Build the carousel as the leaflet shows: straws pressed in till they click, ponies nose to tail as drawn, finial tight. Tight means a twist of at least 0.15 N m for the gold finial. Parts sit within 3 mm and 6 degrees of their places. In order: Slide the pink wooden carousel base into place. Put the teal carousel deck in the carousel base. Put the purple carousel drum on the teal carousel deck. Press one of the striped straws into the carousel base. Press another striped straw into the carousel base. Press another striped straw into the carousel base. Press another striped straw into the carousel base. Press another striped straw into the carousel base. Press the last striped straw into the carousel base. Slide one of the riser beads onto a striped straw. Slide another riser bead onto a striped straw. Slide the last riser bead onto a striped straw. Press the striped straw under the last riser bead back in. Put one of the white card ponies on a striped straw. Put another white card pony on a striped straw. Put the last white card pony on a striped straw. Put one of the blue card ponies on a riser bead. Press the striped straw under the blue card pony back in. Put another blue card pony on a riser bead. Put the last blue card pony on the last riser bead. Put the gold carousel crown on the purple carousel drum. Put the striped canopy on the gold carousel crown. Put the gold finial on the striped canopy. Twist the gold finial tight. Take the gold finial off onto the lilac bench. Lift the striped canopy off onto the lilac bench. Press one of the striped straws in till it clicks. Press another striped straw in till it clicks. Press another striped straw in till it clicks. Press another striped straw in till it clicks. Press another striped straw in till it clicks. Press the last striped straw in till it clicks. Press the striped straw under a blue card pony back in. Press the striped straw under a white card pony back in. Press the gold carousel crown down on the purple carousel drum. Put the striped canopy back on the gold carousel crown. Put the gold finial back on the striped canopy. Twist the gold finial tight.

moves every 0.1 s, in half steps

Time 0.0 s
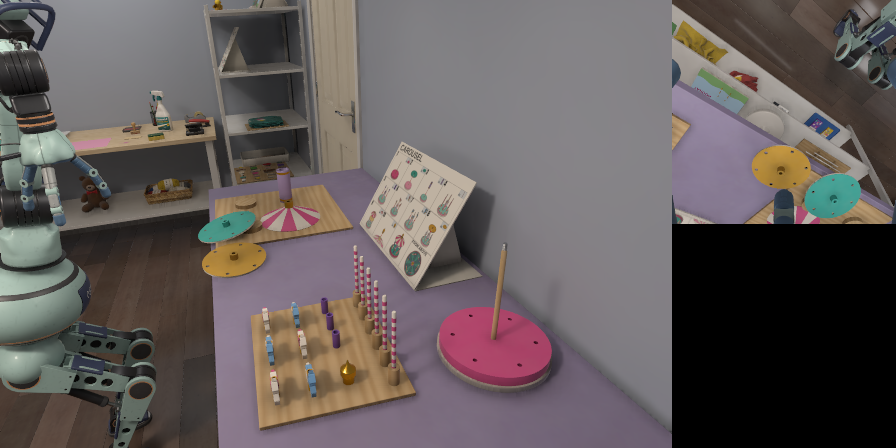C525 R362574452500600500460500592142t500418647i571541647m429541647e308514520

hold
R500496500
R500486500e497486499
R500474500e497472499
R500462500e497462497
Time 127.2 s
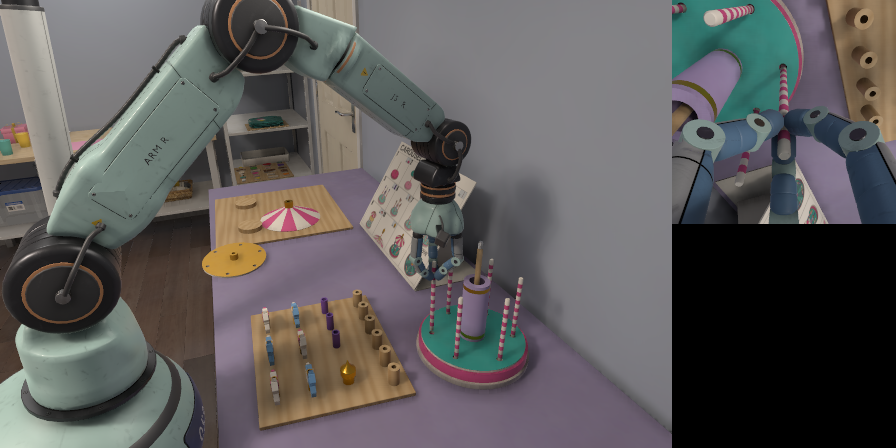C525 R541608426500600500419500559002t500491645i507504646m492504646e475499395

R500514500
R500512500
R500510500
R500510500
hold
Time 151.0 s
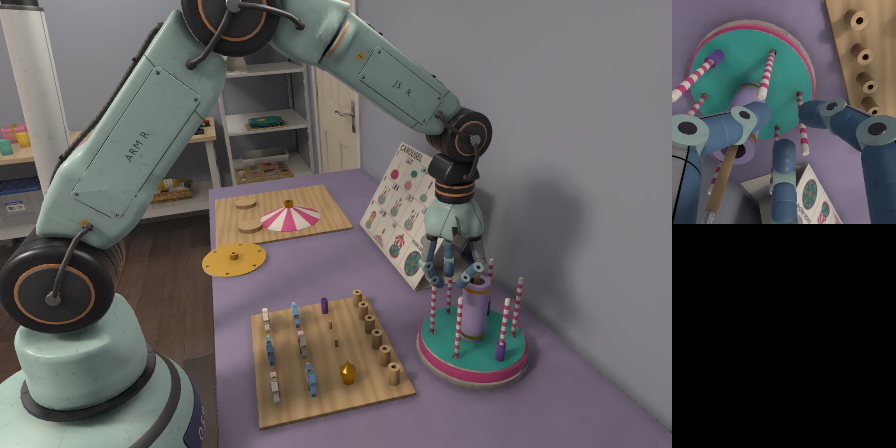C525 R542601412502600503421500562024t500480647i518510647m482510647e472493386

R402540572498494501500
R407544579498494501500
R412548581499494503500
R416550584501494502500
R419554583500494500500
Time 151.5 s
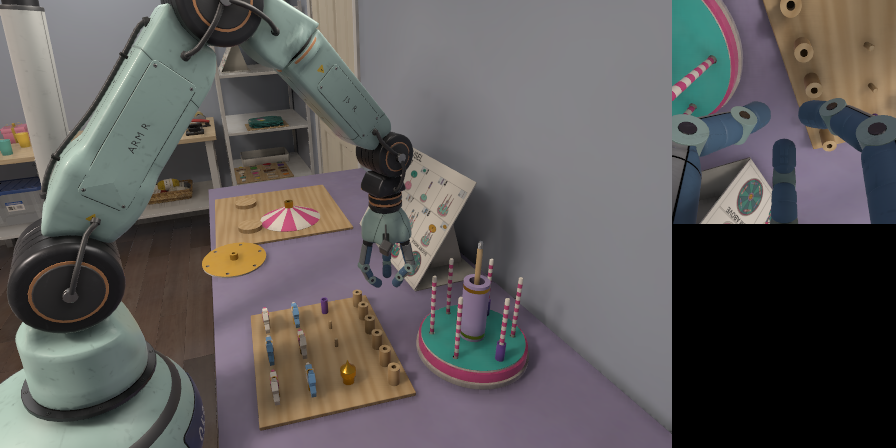C525 R517613433502600502418501557024t500480647i518510647m482510647e464491396

R419556583498494501500
R416558580499494503500
R414560574499494503500
R415558563499494503500
R419550550
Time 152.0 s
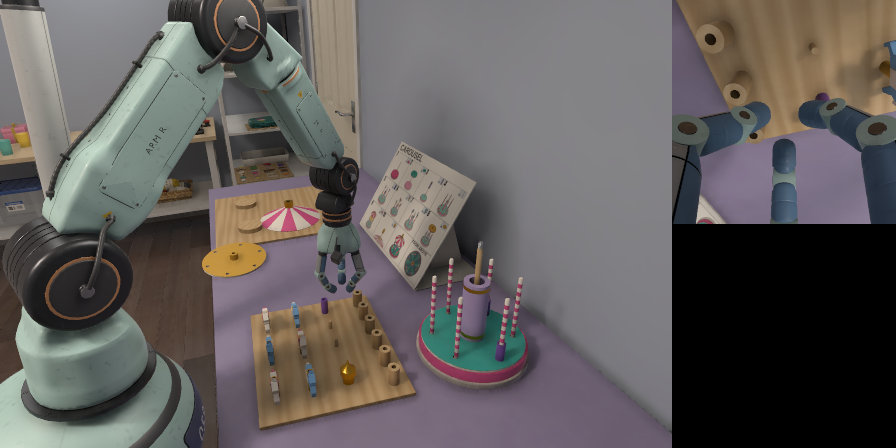C525 R495629453501600500415501553024t500480647i518510647m482510647e462496411

R434538535501498502500
R456526520501498502500
R476514510
hold
hold
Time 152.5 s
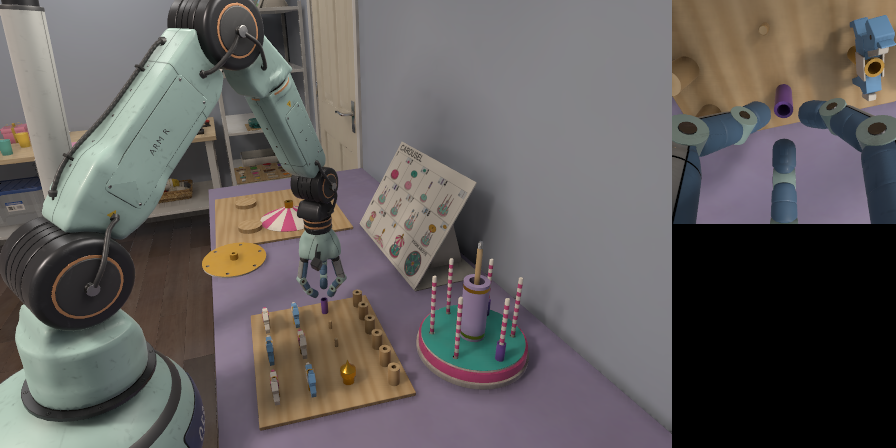C525 R486634457500600500415500552024t500480647i518510647m482510647e459499417

hold
R500512500
R498524501
R498530501
R501526502
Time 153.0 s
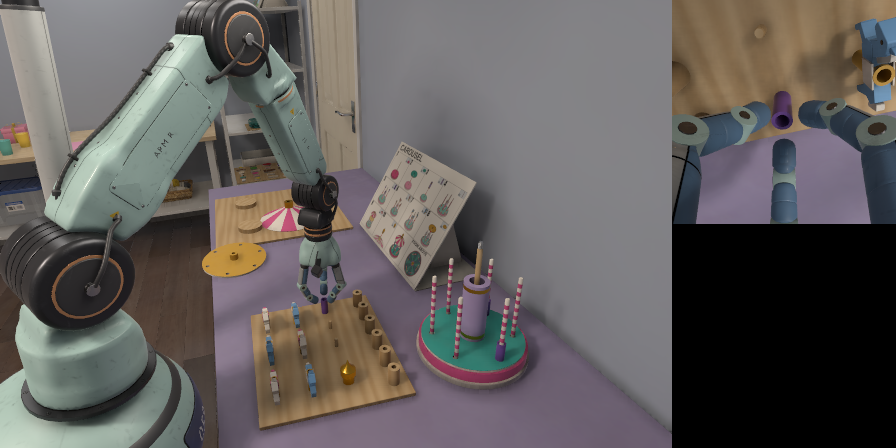C525 R486639457500600500415500552024t500480647i518510647m482510647e461501419

R500516500
hold
hold
hold
Rt500506500i495497500m505497500
hold
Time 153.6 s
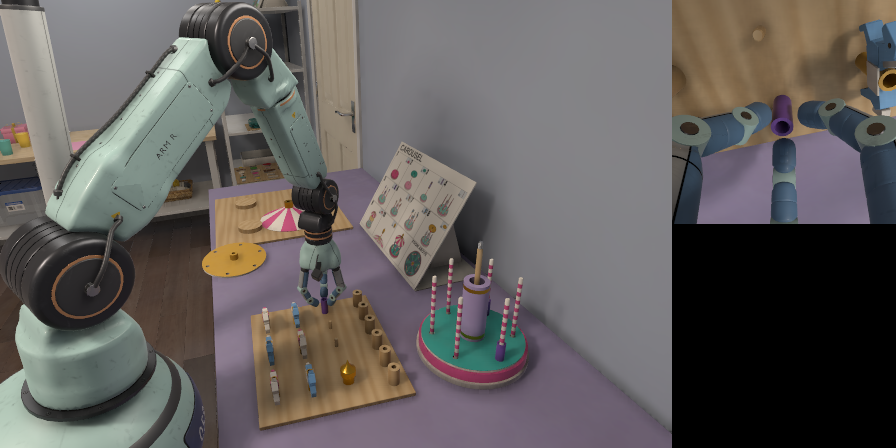C525 R486640457500600500415500552020t500483647i516509647m484509647e461503420

Rt500506500i494497500m505497500
Rt500506499i494497499m506497499
Rt500501499i494497499m505497499
Rt500502499i497498499m503498499
R500492500i498498498
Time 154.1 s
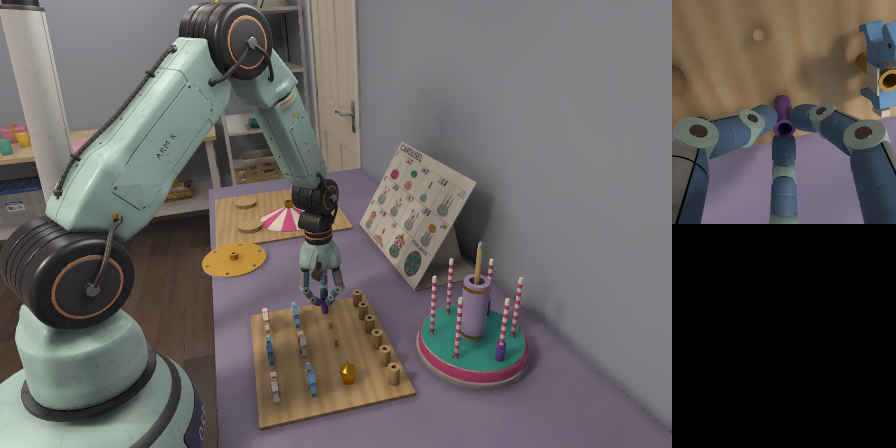C525 R486640457500600500415500552012t500486647i512507648m488507648e461503420

R500478500m502499498
R504466498
R511462495
R531458485
R558454472498504501500
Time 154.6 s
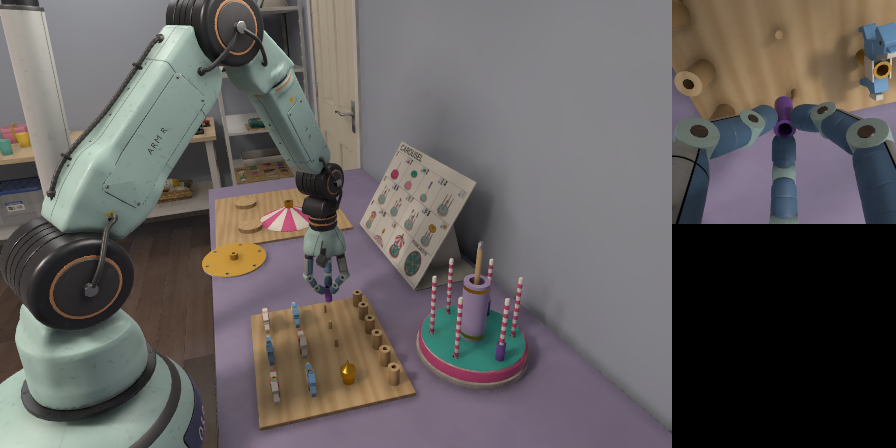C525 R491630455500600500415500552013t500486647i513507647m488507647e460498415

R582446458499506503500
R595440448499508503500
R604432442500510500500
R600430442499510498500
R597426441499510498500
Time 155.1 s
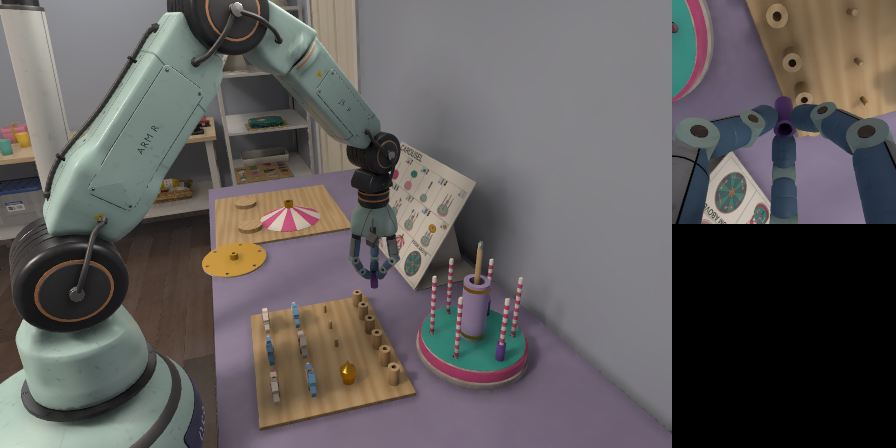C525 R517612440499600500419499559013t500486647i513507647m488507647e464493402

R596422439498510501500
R594428444500510500500
R590438450499508498500
R572458460499506498500
R550478473499504498500
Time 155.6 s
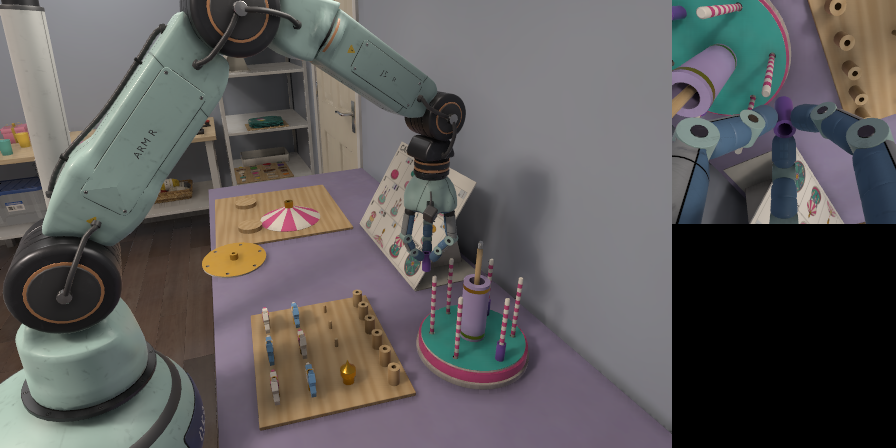C525 R539596427499600500424499565013t500486647i513507647m488507647e470494393

R529492486
R511498495
hold
hold
R502504499
R503506497503500501500
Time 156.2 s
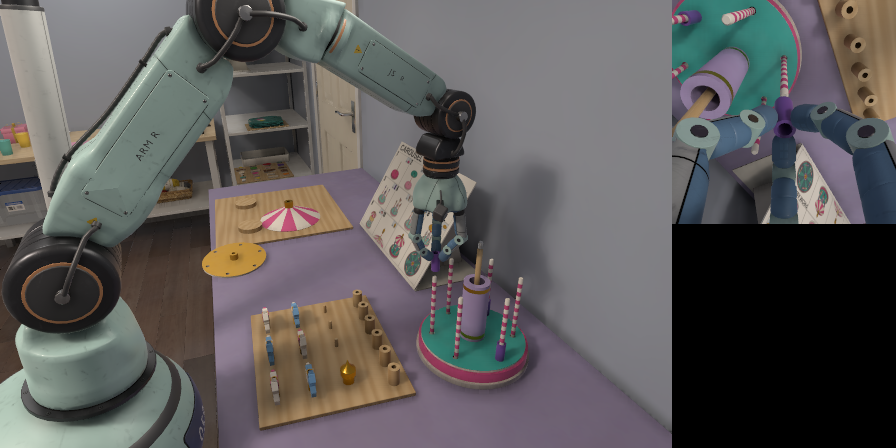C525 R542596426500600500424500565013t500486647i513507647m488507647e472495393

R501510497503500503500
R501512497
R500516500
R500522500
R500528500
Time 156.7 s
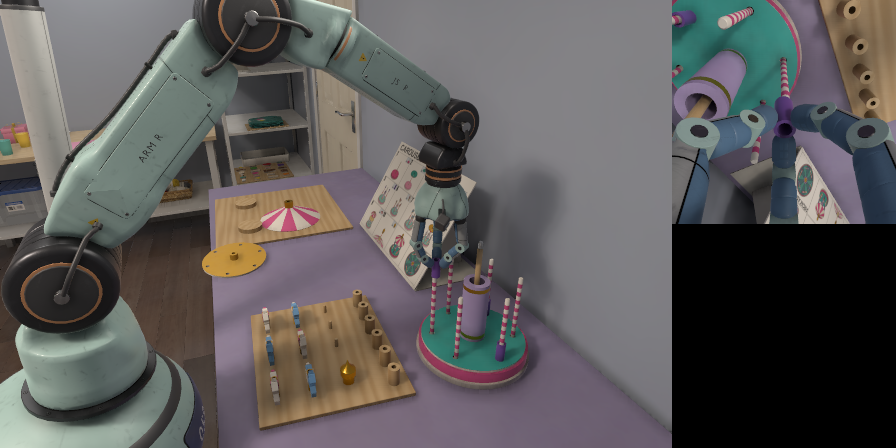C525 R542600425498600501424498565013t500486647i513507647m488507647e473496393

R500530500
R500532500
R500534500
R500536500
R500540500
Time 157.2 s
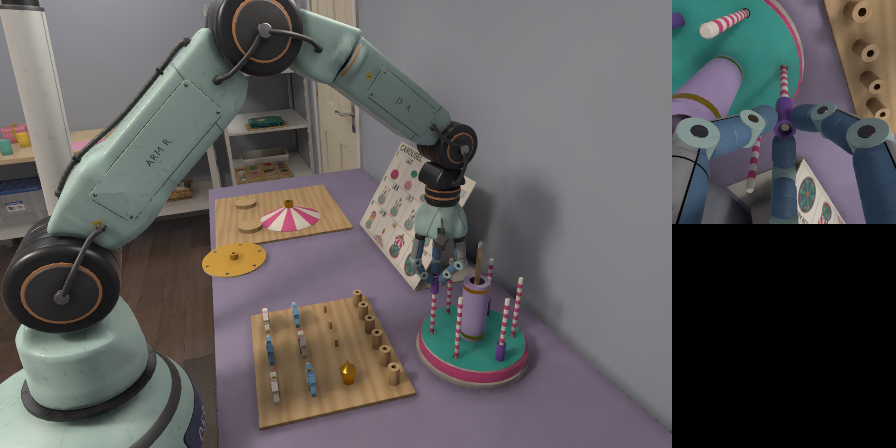C525 R542609425498600501424498565013t500486647i513507647m488507647e476500394

R500546500
R500552500
R500554500
R500554500
R500550500
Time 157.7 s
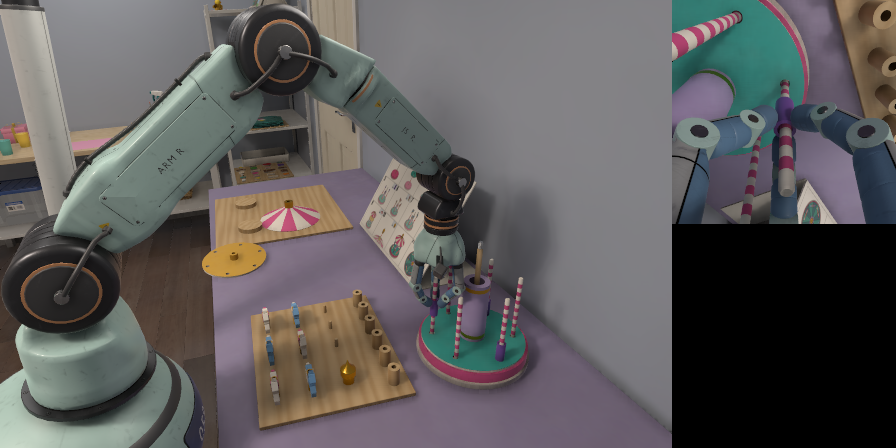C525 R542623425498600501424498565013t500486647i513507647m488507647e481506396

R500544500
R500532500
R500522500
hold
R499504498
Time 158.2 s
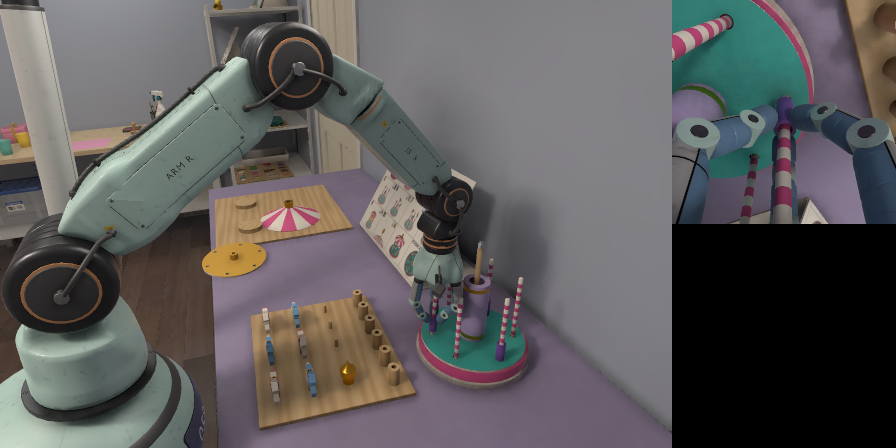C525 R542631425498600501424498565013t500486647i513507647m488507647e484510398

hold
R500500500
hold
hold
R500504500
R500510500
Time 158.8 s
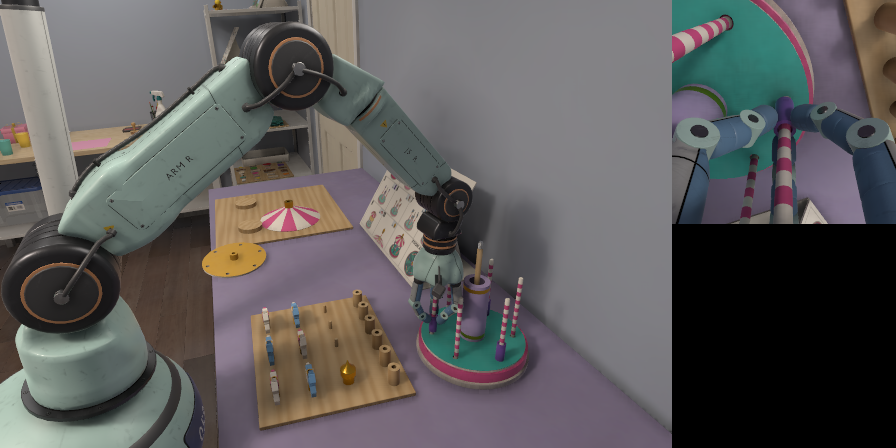C525 R542631425498600501424498565013t500486647i513507647m488507647e484510398

R500514500
R500514500
R500516500
R500518500
hold
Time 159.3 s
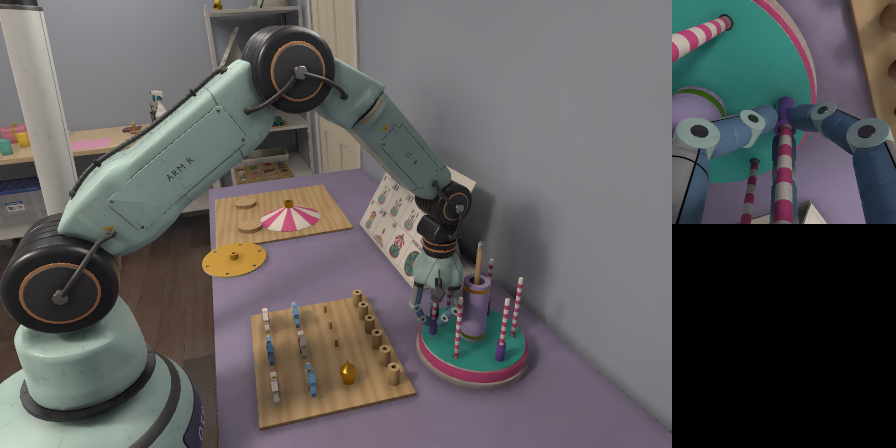C525 R542633425499600502424498565013t500486647i513507647m488507647e485511398

hold
hold
R497518499
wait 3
R503502501500500500500t500501500i499499500m501499500
Rt500499500i499500500m501500500
Rt500498500i502501500m498501500
Rt500495500i503502500m496502500
